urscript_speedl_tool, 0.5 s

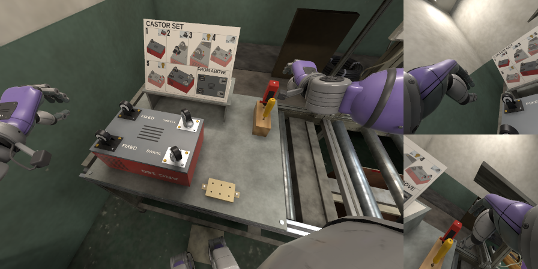R 301 324 466, 11 83 54, 16 -55 82, 75, tips 15 1 125, 24 92 126, 6 91 125, -10 40 66. L -362 276 297, -8 71 70, 9 71 -70, 17, tips 15 -31 124, 21 -63 125, 4 -63 126, -13 -64 121. Base. Head -17 53. Camera 636, 0 80 60, 100 0 0

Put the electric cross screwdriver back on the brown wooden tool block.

speedl(in_tool([0.002, -0.007, -0.009, -0.04, 0.01, 0.01]), a=5) # right
rq_move(55) # right
set_thumb([0.000, 0.000, 0.000]) # right
set_index([0.000, 0.000, 0.000]) # right
set_middle([0.000, 0.000, 0.000]) # right
set_ring([0.000, 0.000, 0.000]) # right
speedl(in_tool([0.000, 0.000, 0.000, 0.00, 0.00, 0.00]), a=5) # left
rq_move(208) # left
set_thumb([0.000, 0.000, 0.000]) # left
set_index([0.000, 0.000, 0.000]) # left
set_middle([0.000, 0.000, 0.000]) # left
set_ring([0.000, 0.000, 0.000]) # left
set_base([0.000, 0.000, 0.000])
set_head([0.00, 0.00])
